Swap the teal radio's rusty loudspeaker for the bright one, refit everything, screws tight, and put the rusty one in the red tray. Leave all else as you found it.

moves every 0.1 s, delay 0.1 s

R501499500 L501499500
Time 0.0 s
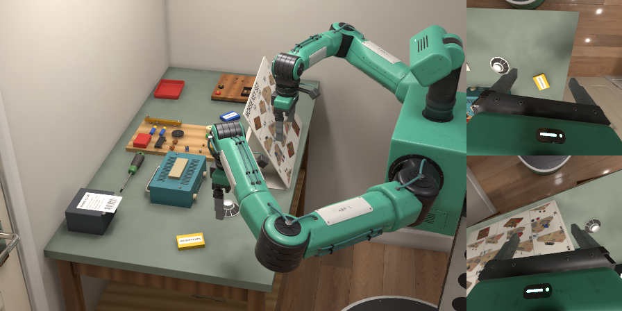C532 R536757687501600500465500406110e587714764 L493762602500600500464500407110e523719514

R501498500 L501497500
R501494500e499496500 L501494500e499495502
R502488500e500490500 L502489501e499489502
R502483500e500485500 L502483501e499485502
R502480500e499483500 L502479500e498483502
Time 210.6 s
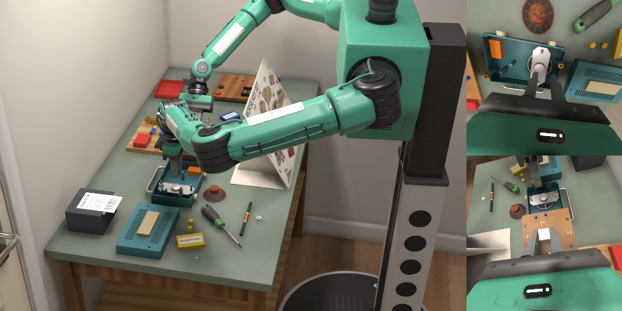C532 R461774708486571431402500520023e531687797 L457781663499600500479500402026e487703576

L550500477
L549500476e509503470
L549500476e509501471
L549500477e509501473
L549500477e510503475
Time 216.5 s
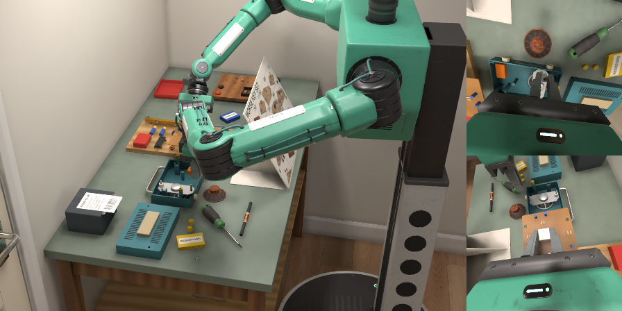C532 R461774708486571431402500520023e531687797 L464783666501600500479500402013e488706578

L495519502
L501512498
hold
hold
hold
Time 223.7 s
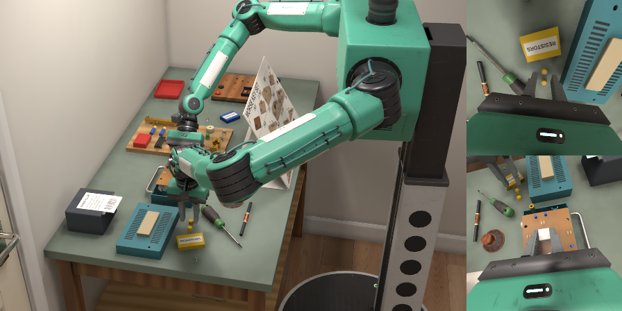C532 R454788674486571431402501521023e510696772 L464795625500600500402500521029e498701547

L501516500
L501512500
L501506500
hold
hold
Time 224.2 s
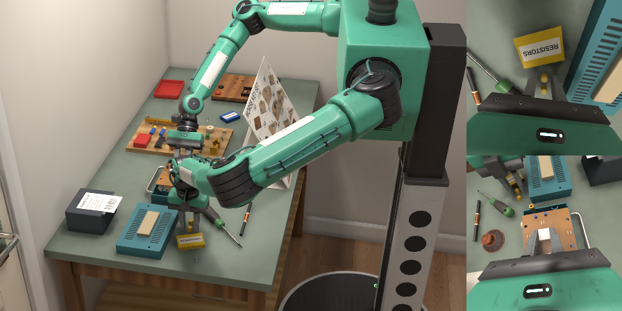C532 R454788674486571431402501521023e510696772 L464802625500600500402500521029e498704549

L501499500500500500471
hold
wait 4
R501499500
R500499501
R500501501500499500500
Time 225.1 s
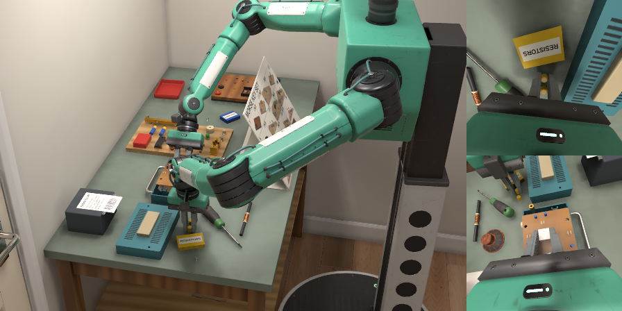C532 R454788674486571431402501521023e510696772 L464802625500600500402500521014e498704549

R500503501
R501505500
R501505500
R501505500
R501504500
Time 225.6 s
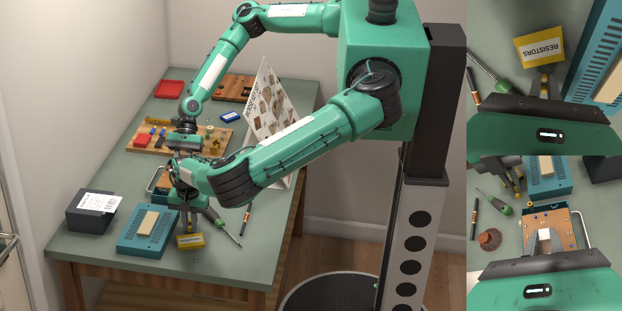C532 R454791674487571431402501520023e511699771 L464802625500600500402500521014e498704549

R501504500
R501504500500500500519
hold
hold
hold
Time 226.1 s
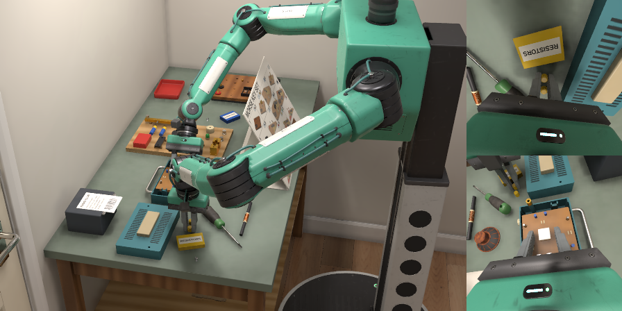C532 R454793674487571431402501520042e511701771 L464802625500600500402500521014e498704549

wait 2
R502490500 L501492500
R502479501 L501482500
R502465507 L501468501e498482495
R505458514 L501459502e498478494
R508458527500500501500 L501457506e497479497
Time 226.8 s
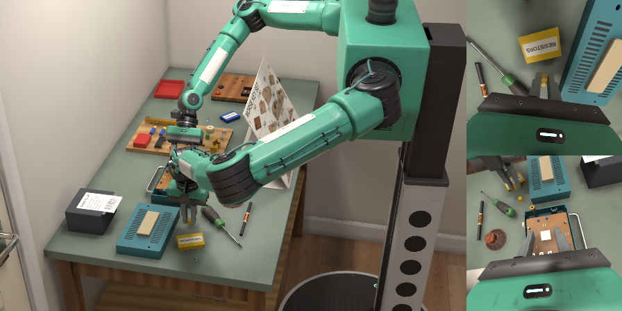C532 R454780677486571431402501520042e512690776 L464790625500600500402500521014e497698546

R510464537 L501464514500500500500e494485505
R510467543 L500477530e488494520
R511468544 L500490543e483502535
R511468543500500500500 L500498550e482506543
R510470539 L500499550e484507545
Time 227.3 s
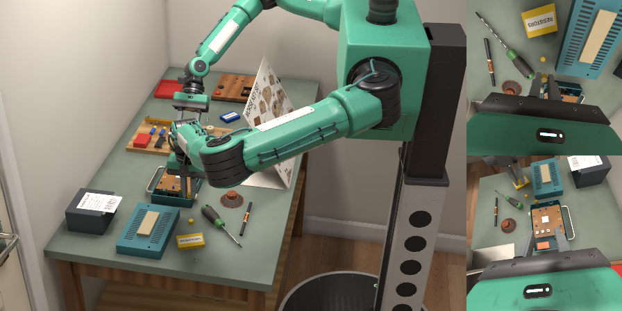C532 R459762698485571431402500521042e527679794 L463780642500600500402500521014e491695558

R508476530 L501499550e486507546
R506484519500500500500 L501501548e489507545
R503492508 L500508540
R501497502 L500515529
L500519515
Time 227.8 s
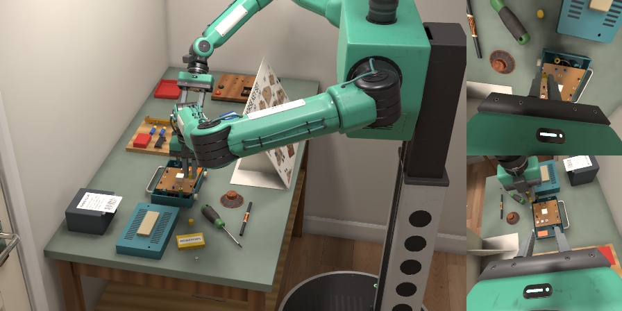C532 R461755709485571431402500521042e534676800 L463784665500600499402500521014e486699579

R501499498 L501517504
L502510499
hold
hold
hold
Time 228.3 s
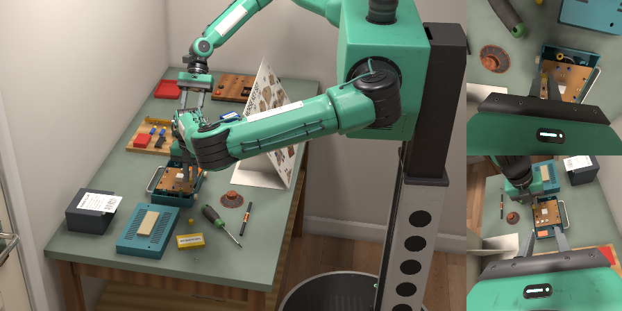C532 R461755708485571431402500521042e534676800 L463788666500600500402500521014e486702581

hold
hold
R501499498 L501499498
R501499497 L501499497
hold
hold
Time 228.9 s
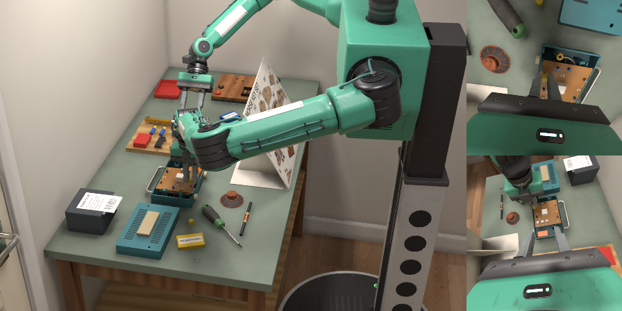C532 R461755708485571431402500521042e534676800 L463788666500600500402500521014e486702580

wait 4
L500499499
L499500499
L500501499
L501503499
L501505499
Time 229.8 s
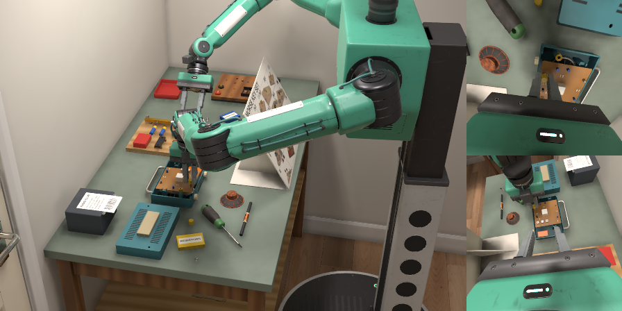C532 R461755708485571431402500521042e534676800 L463789666500600500402500521014e486703581

L501505499
L501505499
L500505499
L501499499
hold
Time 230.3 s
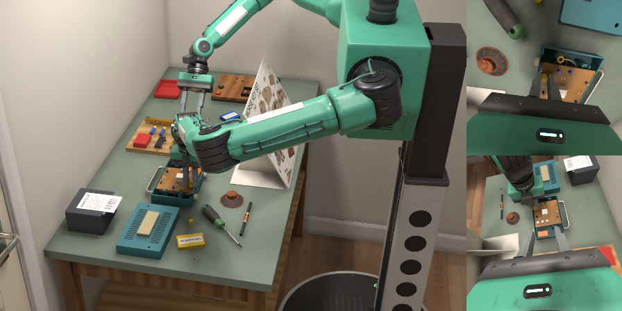C532 R461755708485571431402500521042e534676800 L463791666500600500402500521014e487704581

hold
hold
hold
L500499499
hold
L499500500
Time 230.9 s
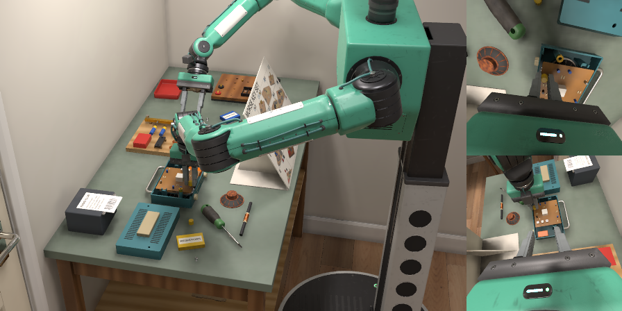C532 R461755708485571431402500521042e534676800 L463791666500600500402500521014e487704581

L498501500
L499502499
L500502498
hold
L501502497
L502502497
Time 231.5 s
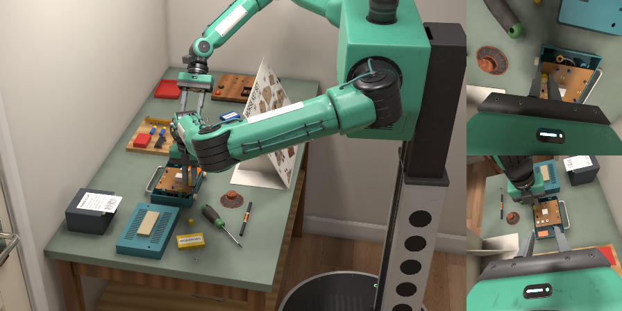C532 R461755708485571431402500521042e534676800 L462791666500600500402500521014e487704581

hold
L502501498
L502501499
hold
L502501500
hold
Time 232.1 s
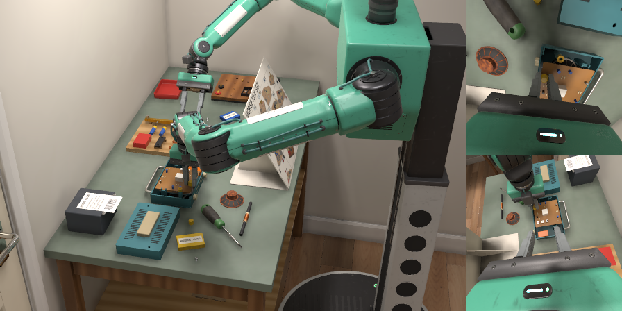C532 R461755708485571431402500521042e534676800 L463791666500600500402500521014e487704581

L501499500
L500499500
L499499500
L499499499
hold
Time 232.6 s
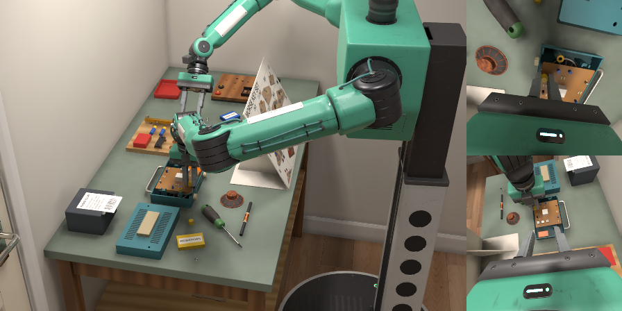C532 R461755708485571431402500521042e534676800 L462791666500600500402500521014e487704582

L500499498
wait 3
L500501499
L500503499
L501504499
L501503499
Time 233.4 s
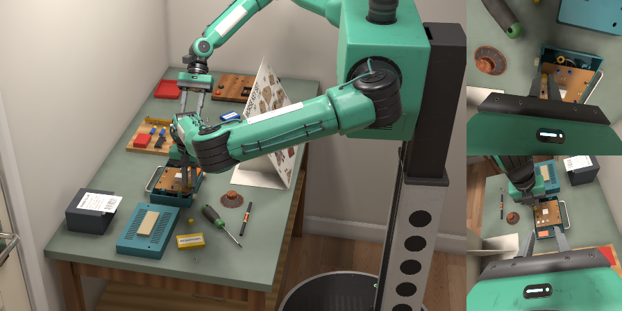C532 R461755708485571431402500521042e534676800 L462792666500600500402500521014e487705582

L501499499
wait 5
L501500499
L501503499
L501507499
L501511499
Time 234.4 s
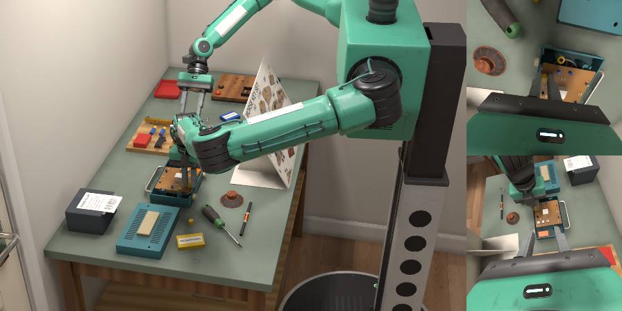C532 R461755708485571431402500521042e534676800 L462792666500600500402500521014e487705582

L501513498
L501514498
L501512498
L501505498
L501497498
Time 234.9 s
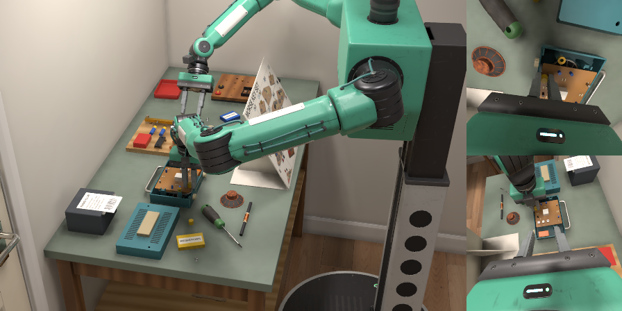C532 R461755708485571431402500521042e534676800 L462793666500600500402500521014e487706582

L501496498
L501496499
hold
hold
hold
